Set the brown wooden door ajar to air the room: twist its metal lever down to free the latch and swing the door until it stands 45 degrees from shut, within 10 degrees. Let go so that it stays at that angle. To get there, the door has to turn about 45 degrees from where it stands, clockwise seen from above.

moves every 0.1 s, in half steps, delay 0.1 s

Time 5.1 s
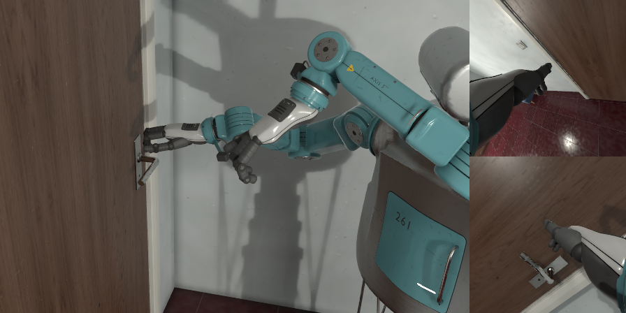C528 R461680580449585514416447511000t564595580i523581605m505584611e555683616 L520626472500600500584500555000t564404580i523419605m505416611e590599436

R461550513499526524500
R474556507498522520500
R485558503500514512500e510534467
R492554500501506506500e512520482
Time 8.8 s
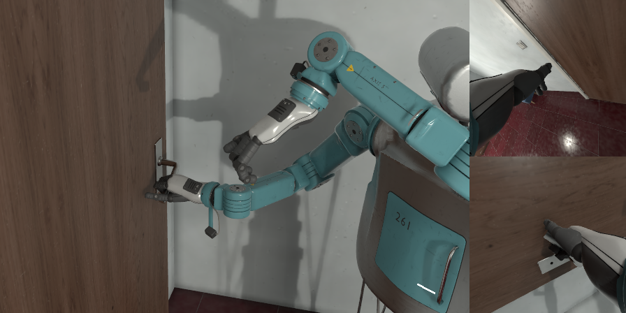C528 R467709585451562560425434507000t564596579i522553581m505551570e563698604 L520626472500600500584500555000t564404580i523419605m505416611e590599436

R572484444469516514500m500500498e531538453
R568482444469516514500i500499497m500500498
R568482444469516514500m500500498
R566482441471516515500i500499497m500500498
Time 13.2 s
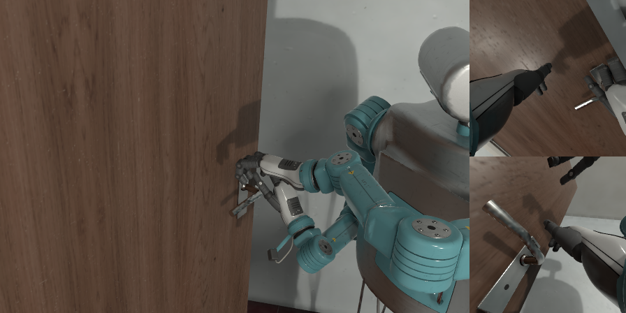C528 R527688571447509585498400509000t564596580i523580605m505584611e597710586 L520669529457585531578552466000t564405580i523419605m505416611e578638434

R569520576519516496500e575454545 L483548558503530519500e502588531
R569524574518514491500 L480550553503530519500e506580532
R565528574517514485500 L478554549505530517500e508568534
R556532572516512479500e559444532 L481560537504522513500e512566535
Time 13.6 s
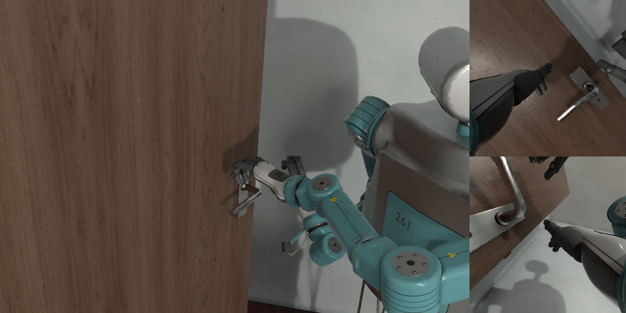C528 R541691588456497590496400494000t564596580i523580605m505584611e612700597 L516679542454578542561563451000t564405580i523419605m505416611e578657441

R541532571515508472500e559446519 L483564525501512506500e516564532
R519528569514504470500 L489560514e516554525
R497520567512500470500 L493556507e515542519
R481510559510498471500e516460525 L495548503e514534513
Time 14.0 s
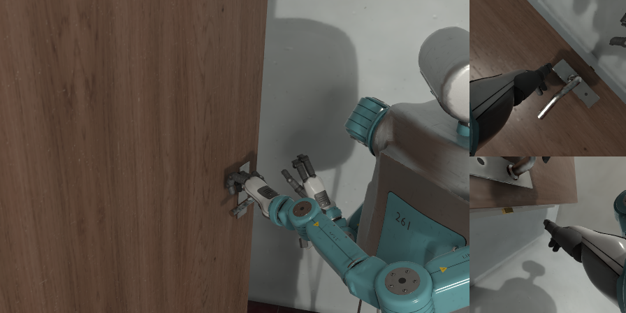C528 R550698603460493591477404482000t564596580i523580605m505584611e623688604 L512692548454575548551566446000t564405580i523419605m505416611e580669448

R474502550507496475500e517466516 L498538500e513528509
R477496534505496483500e512474510 L500526498e509520506
R482494521504496489500e507484507 L500516500e507512503
R490498510e506492501 Le504506503
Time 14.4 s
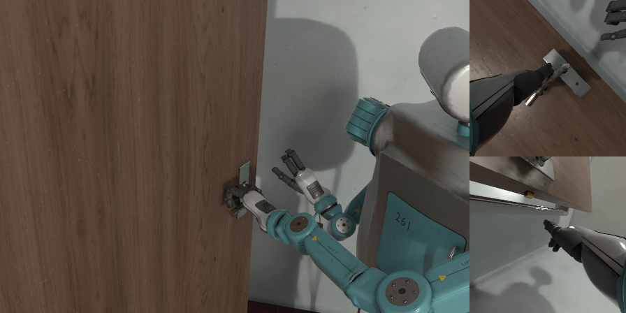C528 R545699614457494590461411475000t564596580i523580605m505584611e625680609 L512701548454575548551567446000t564405580i523419605m505416611e583675450

hold
hold
hold
L498502502i499513493m500514492
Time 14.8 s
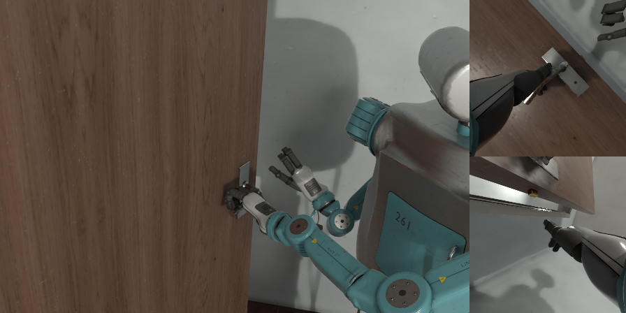C528 R544698615456494590459412474000t564596580i523580605m505584611e626680609 L512701549454575548552566446000t564405580i523419605m505416611e583676450

L497502506
L497502506500498502500i500512492m500514492
Li500510491m500512490
L500500502500500500500i500509491m500510490
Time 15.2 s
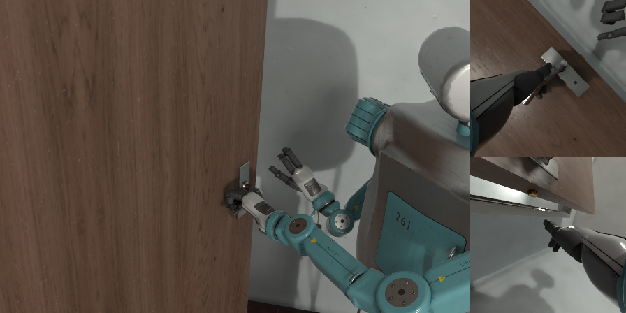C528 R544698615456494590460412474000t564596580i523580605m505584611e626680609 L511702549453574548552567446000t564404579i523433597m505431602e583677451

Li500508490m500509489
L503500496i500499502m500507489
L510500490500502500500i500501499m500501499
L523498478500506500500i500501498m500501498
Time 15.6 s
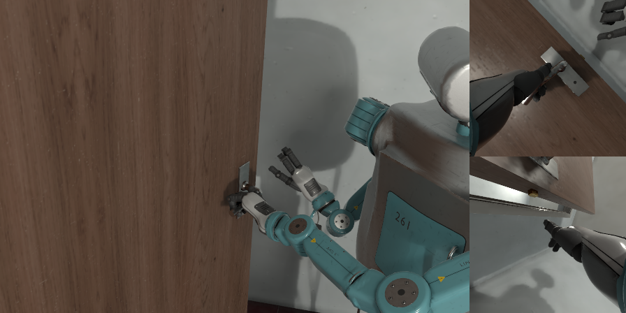C528 R544698615456494590460412474000t564596580i523580605m505584611e626680609 L512702549454575548551567446000t564404579i523440591m505443589e583677451

L533498468500510500500i500502498m500501498
L541498457502512500500i500503497m500502497
R502498498 L546498450502512500500i500503497m500502497
L549498444500514500500m500502497
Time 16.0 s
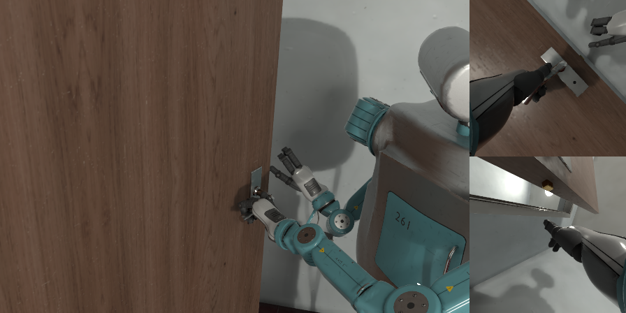C528 R544698615456494590460412474000t564596580i523580605m505584611e626680609 L519702543458574552548567443000t564404579i523441589m505444588e585676442

L550498442500514500500i500502497
L548498442500514500500m500502497
L546498442500514500500i500502497
L541498443500512500500m500501497
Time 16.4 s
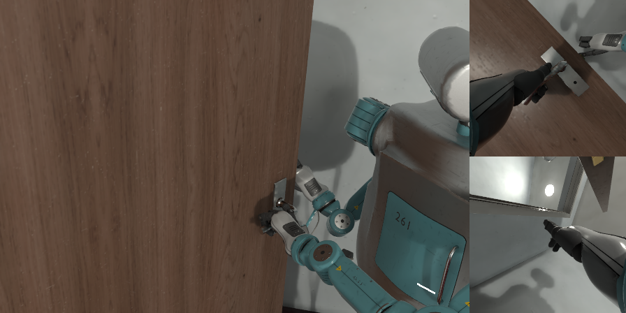C528 R544698615456494590460412474000t564596580i523580605m505584611e626680609 L530702531463574555542567438000t565404579i523443586m505447585e590674428

L539498446500512500500m500501497
L533498453500510500500i499501497m500501497
L525498464500508500500i499501497m500501497
L515500476498506500500i500501497m500501497
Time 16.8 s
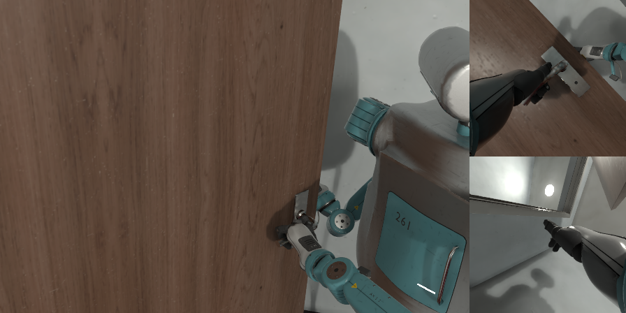C528 R544698615456494590460412474000t564596580i523580605m505584611e626680609 L538702521467574559537567436000t565404578i523445584m505449583e595670416

L509500485498504500500i500501497m500501497
L503498493i500501497m500501497
Li500501497m500501497
L498498498i500501497m500501497
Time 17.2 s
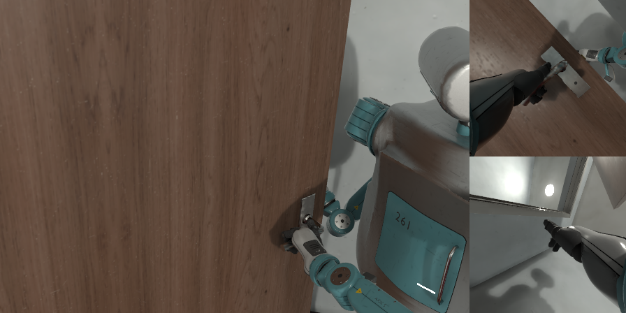C528 R544698615456494590460412474000t564596580i523580605m505584611e626680609 L540702518469574559535567435000t564404578i522447582m505451580e597668412

Li500501497m500501497
Li500501498
L501498496i500497506m500497507
L503496493i500485518m500485522
L506494489i501478522m500466531
L506494491i501478516m500467524
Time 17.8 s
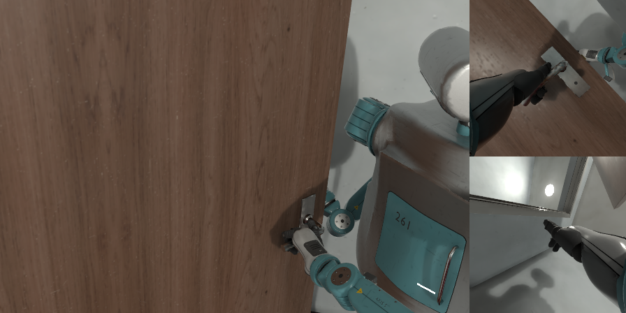C528 R544698615456494590460412474000t564596580i523580605m505584611e626680609 L540702517469574559535567435000t564404579i522445588m505449587e598668412

L508496491i501485508
L508498491i500490503
L508496491i500495501
L505492493i500498500
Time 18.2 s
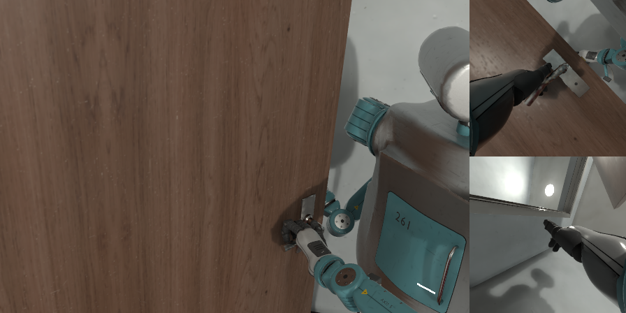C528 R544698615456494590460412474000t564596580i523580605m505584611e626680609 L542700515468574559535567435000t564404579i523422605m505416611e599667410

L503482494
L503470494
L505458495
L508452491
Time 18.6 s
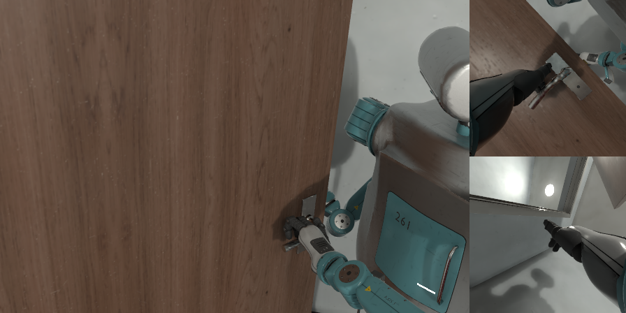C528 R544698615456494590460412474000t564596580i523580605m505584611e626680609 L543697514469575559535567434000t564404579i523419605m505416611e599664408

L516454479
L528458462
L538468450
L541478447
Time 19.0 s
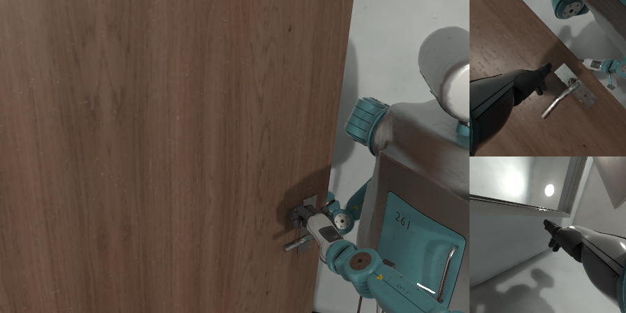C528 R544698615456494590460412474000t564596580i523580605m505584611e626680609 L546687509468574559535567434000t564404579i523419605m505416611e602655402

L538486448
L535490454
L527494466
L516498479
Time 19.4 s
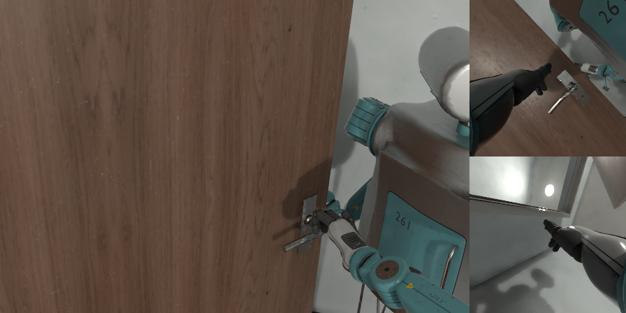C528 R544698615456494590460412474000t564596580i523580605m505584611e626680609 L555683499468574559535567435000t564404579i523419605m505416611e613650394

L508500489
hold
hold
hold
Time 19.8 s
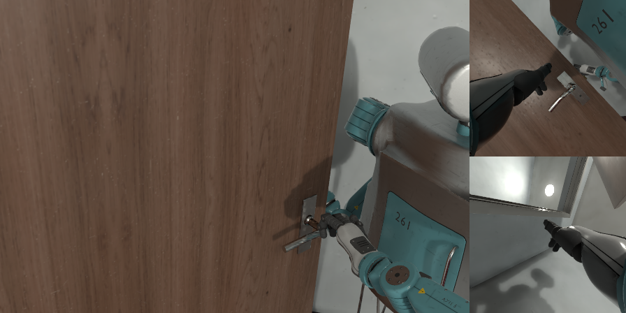C528 R544698615456494590460412474000t564596580i523580605m505584611e626680609 L557683496468574559535567435000t564404579i523419605m505416611e617649392

hold
hold
hold
hold
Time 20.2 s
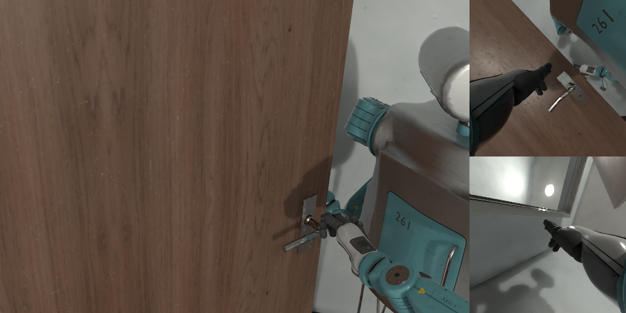C528 R544698615456494590460412474000t564596580i523580605m505584611e626680609 L557683496469574559535567434000t564404579i523419605m505416611e617649392

hold
hold
hold
hold
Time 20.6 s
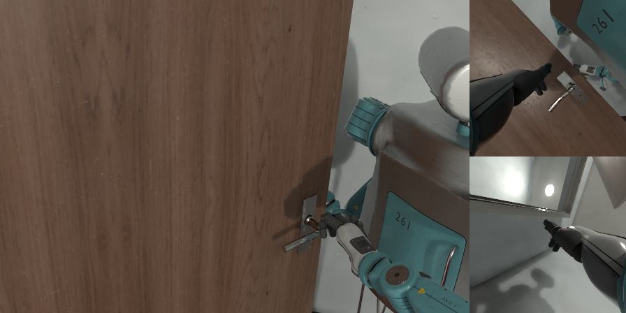C528 R544698615456494590460412474000t564596580i523580605m505584611e626680609 L557683496469574559535567434000t564404579i523419605m505416611e617649392

done
